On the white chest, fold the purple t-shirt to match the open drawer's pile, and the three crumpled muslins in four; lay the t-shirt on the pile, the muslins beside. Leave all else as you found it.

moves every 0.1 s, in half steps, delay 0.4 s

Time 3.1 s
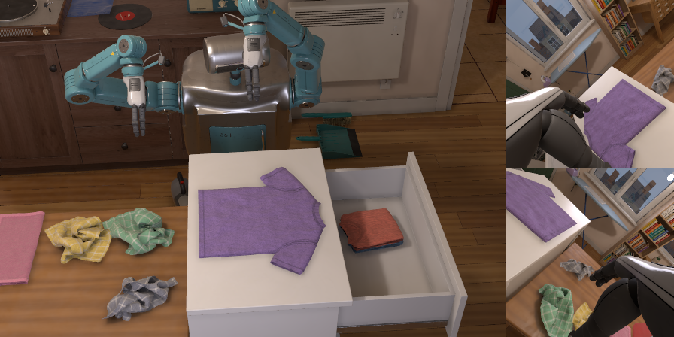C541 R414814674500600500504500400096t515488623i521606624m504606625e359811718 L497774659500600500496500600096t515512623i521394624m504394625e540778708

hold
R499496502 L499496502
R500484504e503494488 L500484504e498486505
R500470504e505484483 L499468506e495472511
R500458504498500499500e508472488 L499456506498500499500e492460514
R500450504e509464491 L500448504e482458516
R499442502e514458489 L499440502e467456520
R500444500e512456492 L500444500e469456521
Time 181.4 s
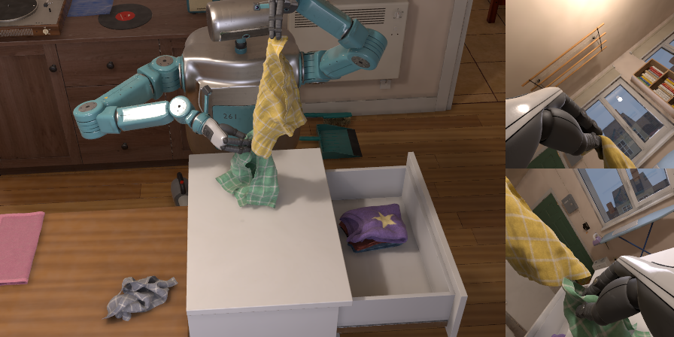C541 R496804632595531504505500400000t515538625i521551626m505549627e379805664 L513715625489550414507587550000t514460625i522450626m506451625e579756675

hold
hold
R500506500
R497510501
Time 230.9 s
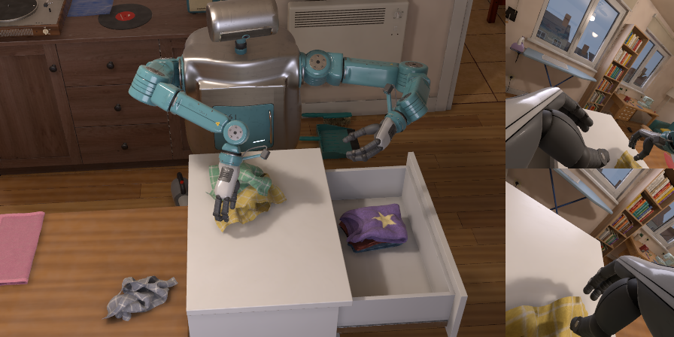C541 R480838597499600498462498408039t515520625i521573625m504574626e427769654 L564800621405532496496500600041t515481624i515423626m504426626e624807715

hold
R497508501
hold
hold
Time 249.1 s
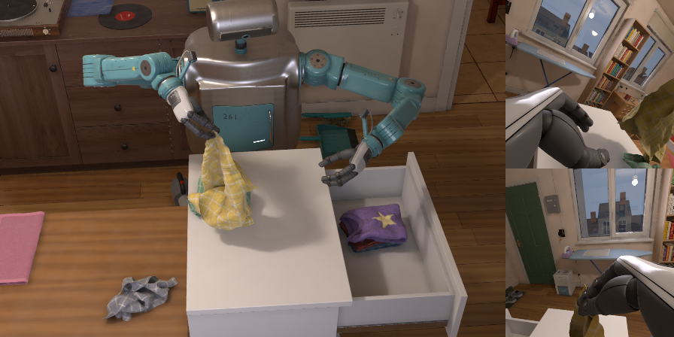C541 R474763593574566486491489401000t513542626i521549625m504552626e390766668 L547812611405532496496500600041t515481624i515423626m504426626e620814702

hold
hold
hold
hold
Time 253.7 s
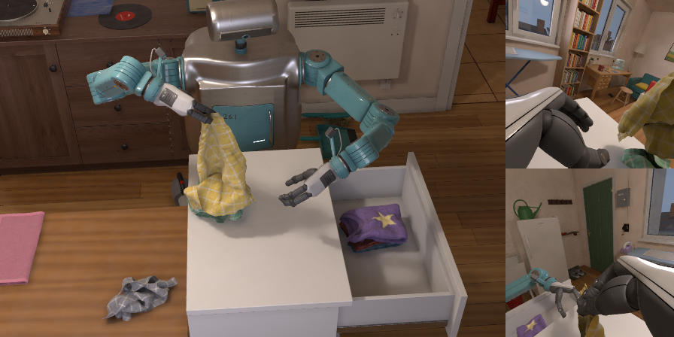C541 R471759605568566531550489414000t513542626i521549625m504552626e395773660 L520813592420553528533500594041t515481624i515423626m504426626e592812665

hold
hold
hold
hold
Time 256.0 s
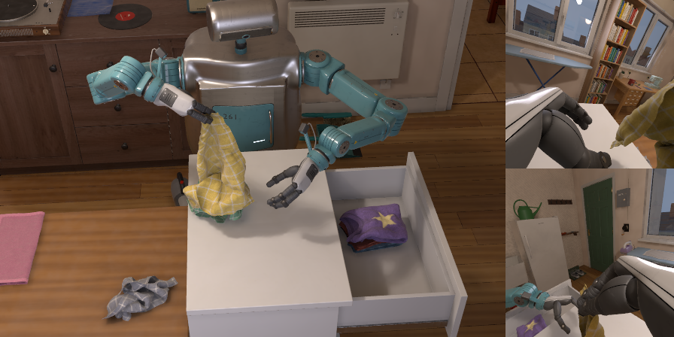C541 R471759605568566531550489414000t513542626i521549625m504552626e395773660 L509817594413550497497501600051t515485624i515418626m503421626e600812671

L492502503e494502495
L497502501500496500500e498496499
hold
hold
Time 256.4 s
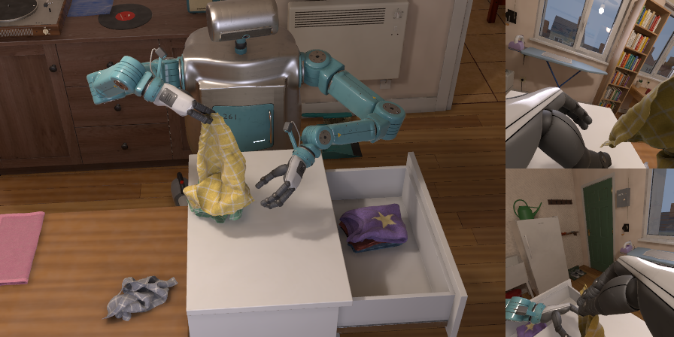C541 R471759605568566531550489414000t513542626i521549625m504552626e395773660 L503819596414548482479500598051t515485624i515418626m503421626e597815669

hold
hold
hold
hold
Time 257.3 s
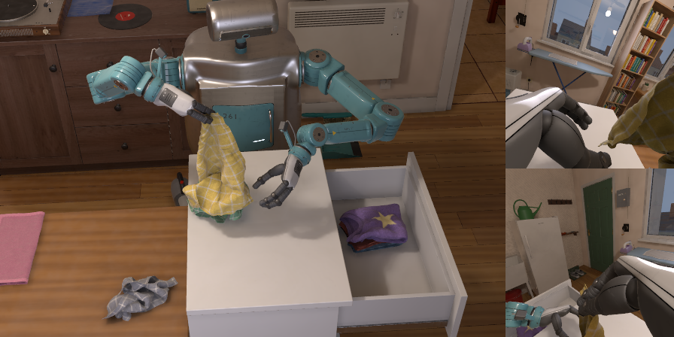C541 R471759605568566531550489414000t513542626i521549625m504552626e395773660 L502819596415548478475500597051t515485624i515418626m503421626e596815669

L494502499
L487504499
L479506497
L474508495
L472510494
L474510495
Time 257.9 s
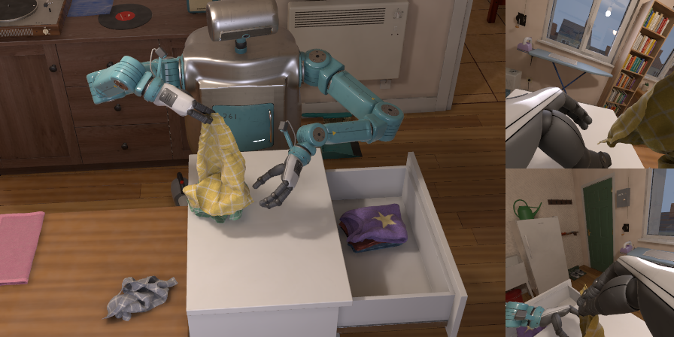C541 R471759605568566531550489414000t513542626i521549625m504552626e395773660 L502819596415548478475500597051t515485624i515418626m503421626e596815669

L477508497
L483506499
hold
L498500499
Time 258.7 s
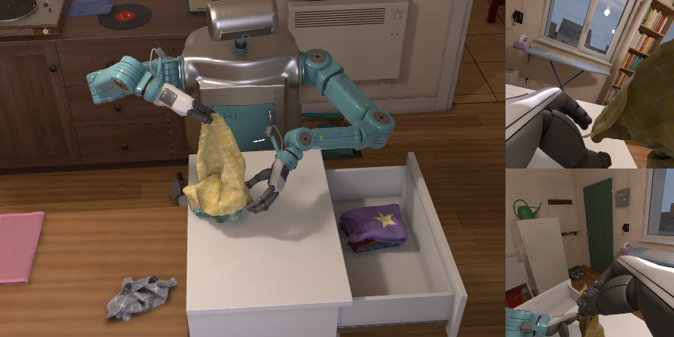C541 R471759605568566531550489414000t513542626i521549625m504552626e395773660 L493822595415548478475500597051t515485624i515418626m503421626e589818664

hold
Lm501506500
Lt500496500i499494499m500506499
Lt500497500i499494499m500506499
Lt500497500i499491500m500506500
Lt500497500m501505500
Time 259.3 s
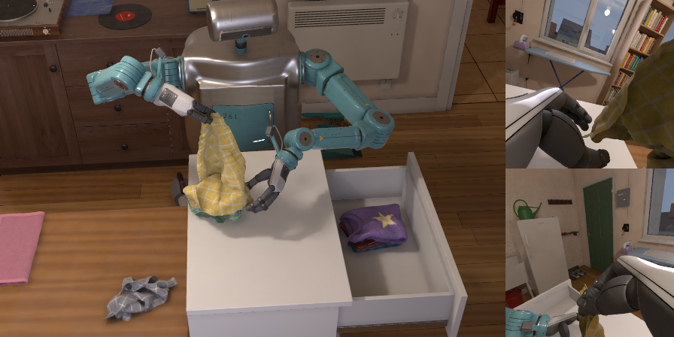C541 R471759605568566531550489414000t513542626i521549625m504552626e395773660 L493822595415548478475500597046t515481624i515415626m504424626e589818664

Lt500497500i500493500m501505500
Lt500497500i500493499m500505500
Lt500497500i500493498m500505500
Lt500497500i500495499m500505500
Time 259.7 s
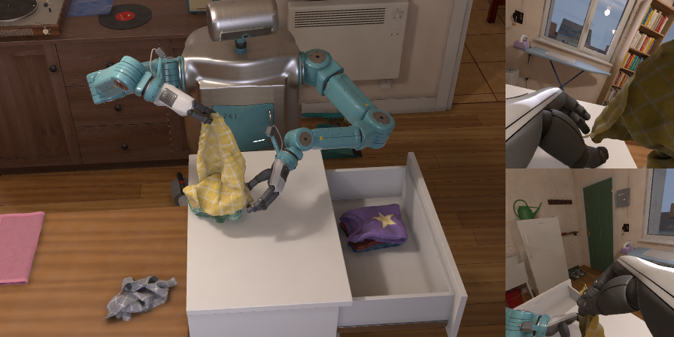C541 R471759605568566531550489414000t513542626i521549625m504552626e395773660 L493822595415548478475500597043t515477624i515407626m504431625e589818664

Lt500497500i500497499m500505500
Li501498500m500505500
Lt500498500i502500500m500505500
Lt500498500i503501501m500505500
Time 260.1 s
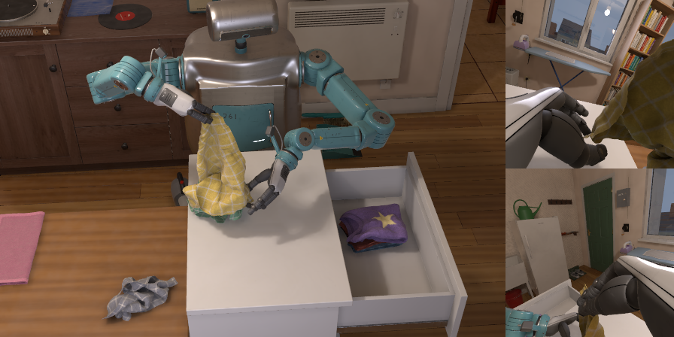C541 R471759605568566531550489414000t513542626i521549625m504552626e395773660 L493822595415548478475500597041t515474624i515399625m504437625e589818664

Lt500498500i503498500m500505500
Lt500498500m500505500
Lt500498500m500506500
Li501498499m500506500
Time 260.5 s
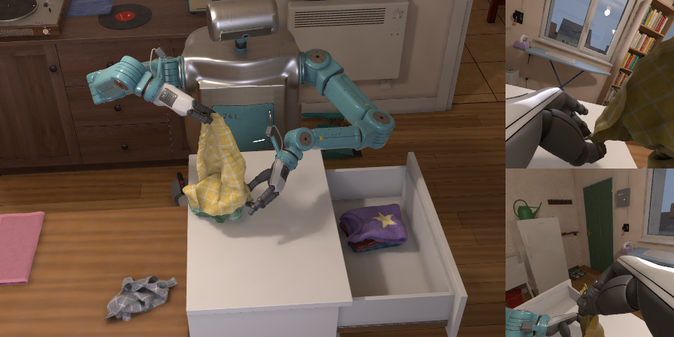C541 R471759605568566531550489414000t513542626i521549625m504552626e395773660 L493822595415548478475500597036t516471624i516398625m504443625e589818664

Lt499498500m500505500
Lt499498500
Lt500497500i501497499
Lt500497500
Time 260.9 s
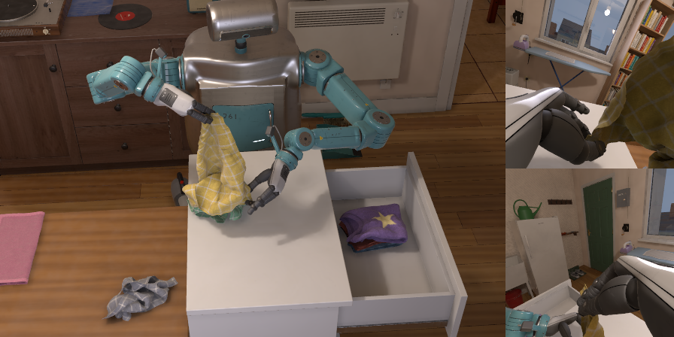C541 R471759605568566531550489414000t513542626i521549625m504552626e395773660 L493822595415548478475500597031t516469624i519396625m504449626e589818664

Lt500497500i502497499
Lt500497500
Lt500497500
Lt500497500
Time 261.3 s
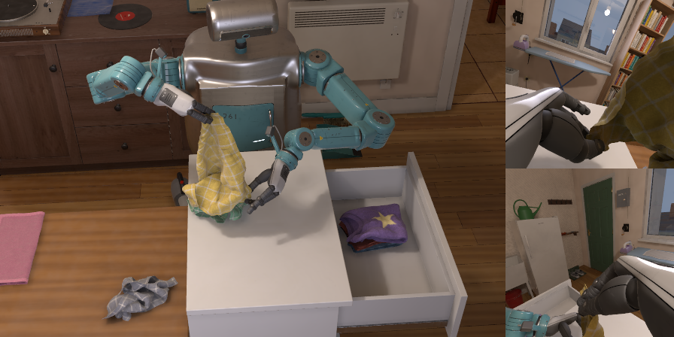C541 R471759605568566531550489414000t513542626i521549625m504552626e395773660 L493822595415548478475500597025t515466624i520398625m504453626e589818664

Lt500497500
Lt500497500
Lt500496500
Lt499496500
Lt499494500
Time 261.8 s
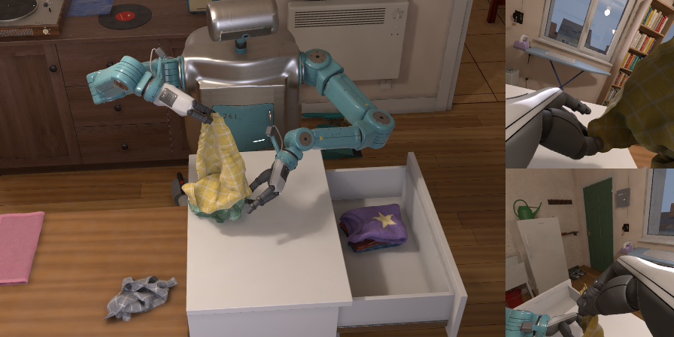C541 R471759605568566531550489414000t513542626i521549625m504552626e395773660 L493822595415548478475500597022t515463624i521399626m504453626e589818664

Lt499494499
hold
Lt500496499i500498499m501503498
Lt500495497i500501500m501505497
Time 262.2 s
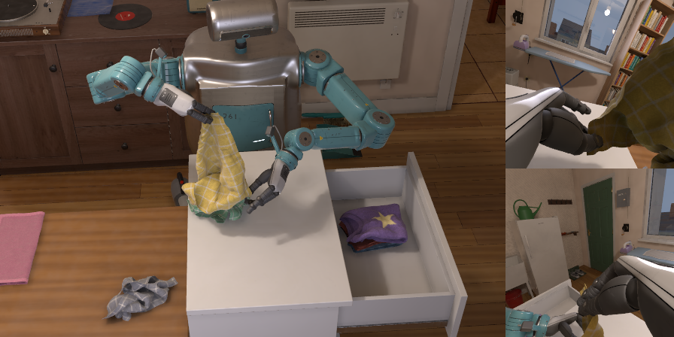C541 R471759605568566531550489414000t513542626i521549625m504552626e395773660 L493822595415548478475500597019t515460625i521399626m504452626e589818664

Lt500490496i500504501m501506497
Lt500488495i500504501m500507497
Lt500490496
hold
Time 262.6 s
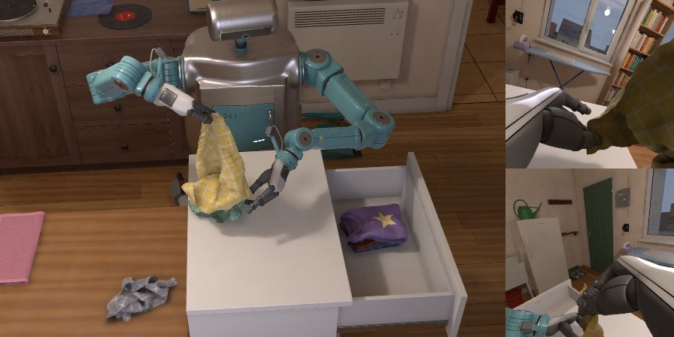C541 R471759605568566531550489414000t513542626i521549625m504552626e395773660 L493822595415548478475500597017t516457625i521400626m504451627e589818664

hold
Lt498499499
hold
hold
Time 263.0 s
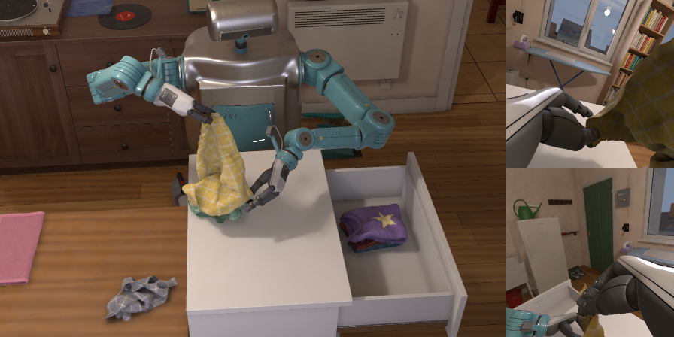C541 R471759605568566531550489414000t513542626i521549625m504552626e395773660 L493822595415548478475500597002t518448621i521407628m504455625e589818664

Lm501501499
hold
hold
hold
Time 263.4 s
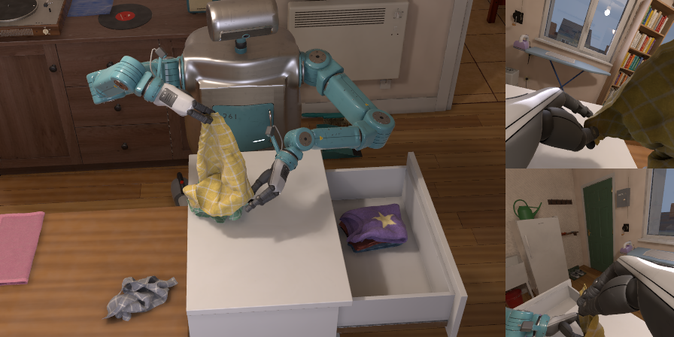C541 R471759605568566531550489414000t513542626i521549625m504552626e395773660 L493822595415548478475500597000t518447620i521407628m504456624e589818664

hold
hold
hold
hold
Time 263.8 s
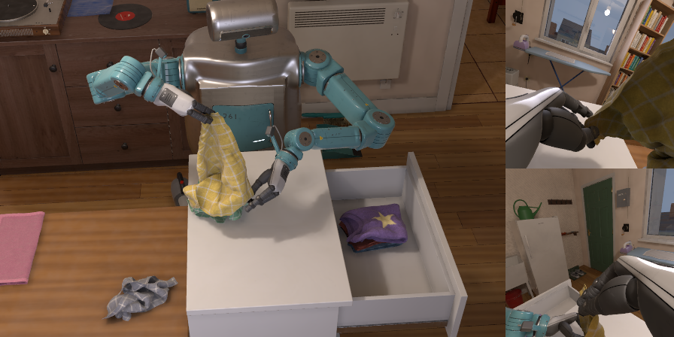C541 R471759605568566531550489414000t513542626i521549625m504552626e395773660 L493822595415548478475500597001t519447620i521407628m505456624e589818664

hold
hold
hold
hold
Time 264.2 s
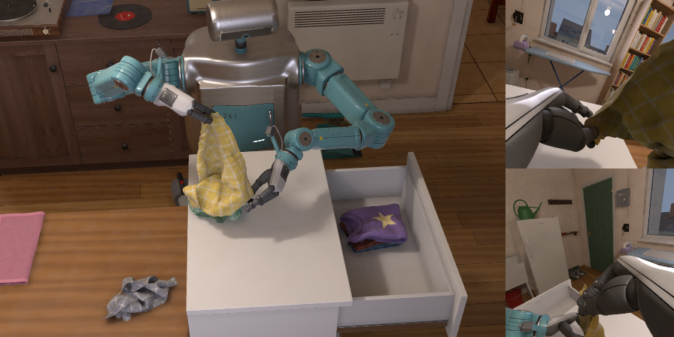C541 R471759605568566531550489414000t513542626i521549625m504552626e395773660 L493822595415548478475500597001t519447620i521407628m505456624e589818664

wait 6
Lt498497499i499500500m500503498
Lt499489495i500506501m500505497
Lt499487493i500508501m501506496
hold
Li500504500
Lt496495498
hold
hold
hold
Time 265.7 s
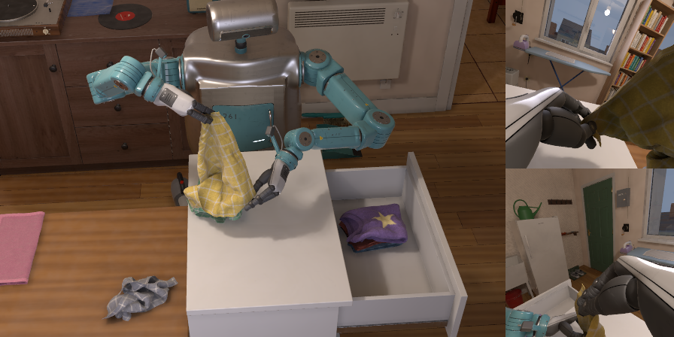C541 R471759605568566531550489414000t513542626i521549625m504552626e395773660 L493822595415548478475500597000t522439616i521414629m506457623e589818664

Lt496496497
hold
hold
hold
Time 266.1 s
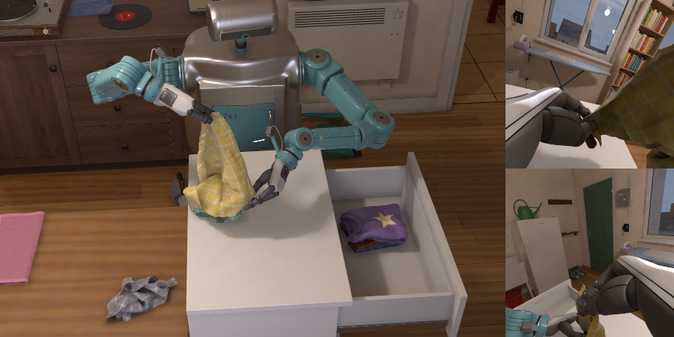C541 R471759605568566531550489414000t513542626i521549625m504552626e395773660 L493822595415548478475500597000t522438617i521416629m506457623e589818664

hold
Lt495499499i500501500m499502499
Lt494515505i500506500m499490502
Lt493532507i500509498m499475504
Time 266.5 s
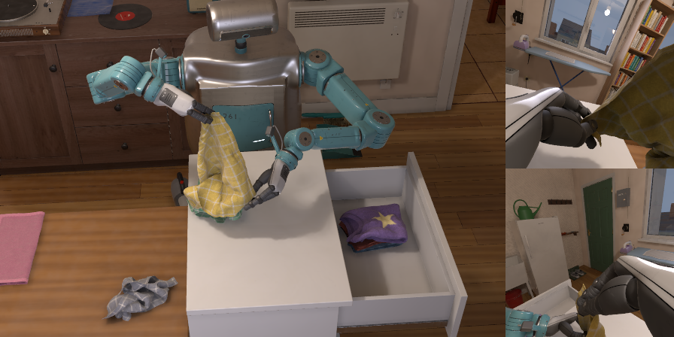C541 R471759605568566531550489414000t513542626i521549625m504552626e395773660 L493822595415548478475500597000t523439617i521416629m506458622e589818664

Lt494538508m499474504
Lt495535504i500506497m499474501
Lt498517501m499487500
Lt500505500m500494500
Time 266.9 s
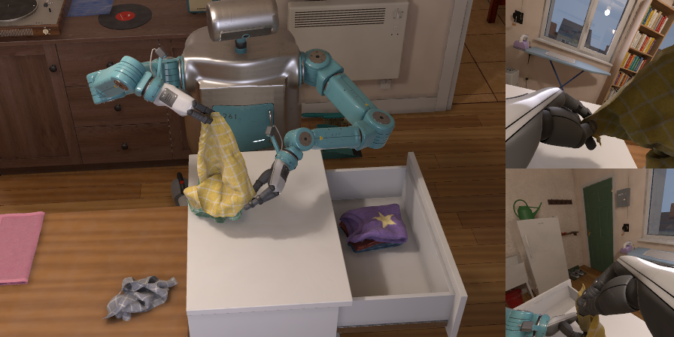C541 R471759605568566531550489414000t513542626i521549625m504552626e395773660 L493822595415548478475500597000t521440617i521418629m505459621e589818664

hold
Lm500501500
Lt500499500
hold
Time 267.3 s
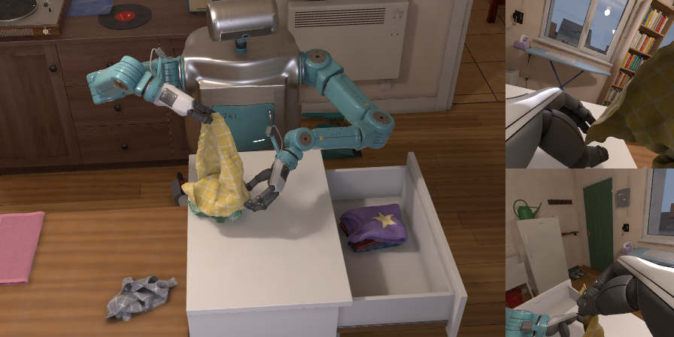C541 R471759605568566531550489414000t513542626i521549625m504552626e395773660 L493822595415548478475500597035t515478624i521427626m504430625e589818664

hold
hold
hold
hold
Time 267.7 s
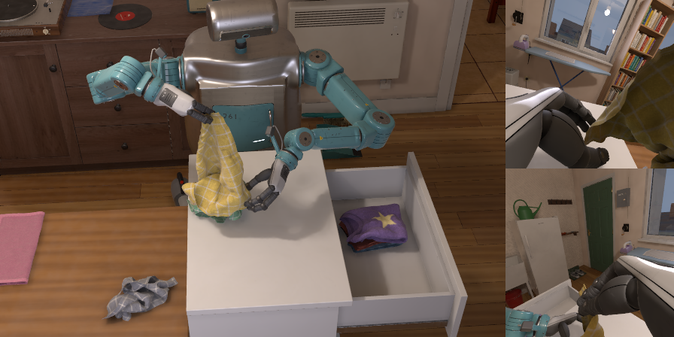C541 R471759605568566531550489414000t513542626i521549625m504552626e395773660 L493822595415548478475500597037t515479624i521428625m504427625e589818664

hold
hold
hold
hold
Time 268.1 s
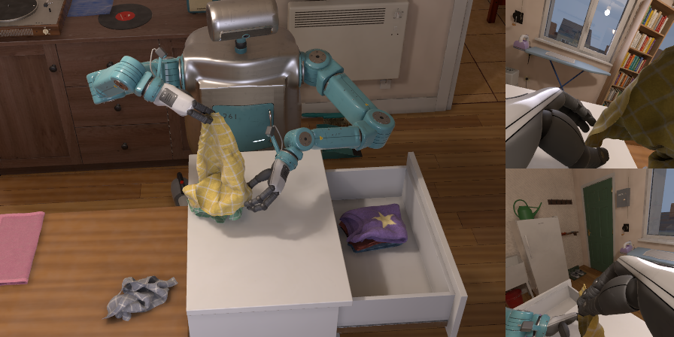C541 R471759605568566531550489414000t513542626i521549625m504552626e395773660 L493822595415548478475500597036t515479624i521428625m504427625e589818664

hold
hold
Lt500496500i500504500m500503500
Lt500495500i500505500m500504500
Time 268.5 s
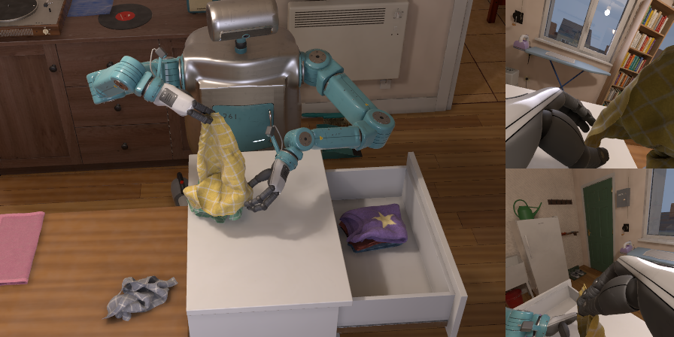C541 R471759605568566531550489414000t513542626i521549625m504552626e395773660 L493822595415548478475500597036t515479624i521428625m504427625e589818664

Lt500495500m500504500
Lt500496500i500505500m500504500
Lt500496500i500505500m500504500
Lt500496500i500505500m500504500
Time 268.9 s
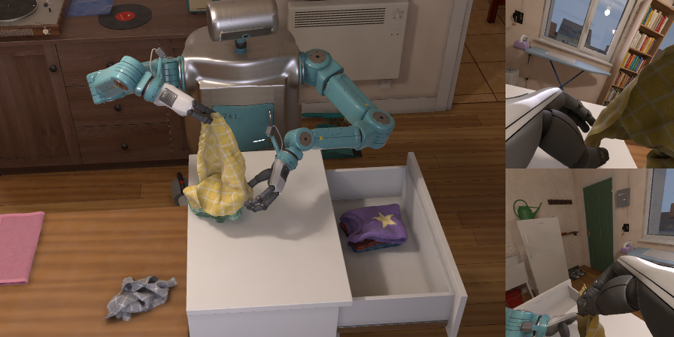C541 R471759605568566531550489414000t513542626i521549625m504552626e395773660 L493822595415548478475500597036t515479624i521428625m504428625e589818664

Lt500496500i500505500m500504500
Lt500496500i500505500m500504500
Lt500496500i500505500m500504500
Lt500496500i500505500m500504500
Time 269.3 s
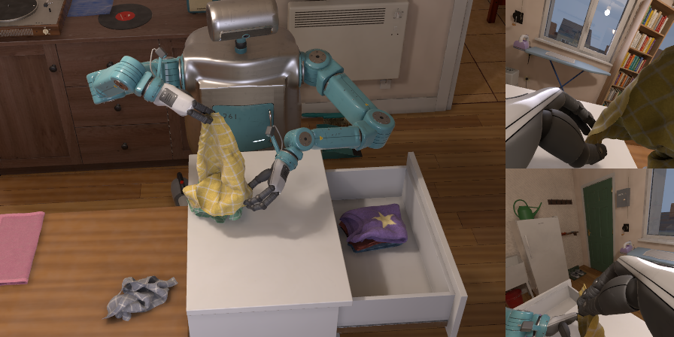C541 R471759605568566531550489414000t513542626i521549625m504552626e395773660 L493822595415548478475500597023t515473624i521435625m504433625e589818664

Lt500495500i500505500m500505500
Lt500495500i500505500m500505500
Lt500495500i500506500m500505500
Lt500495500i500506500m500505500
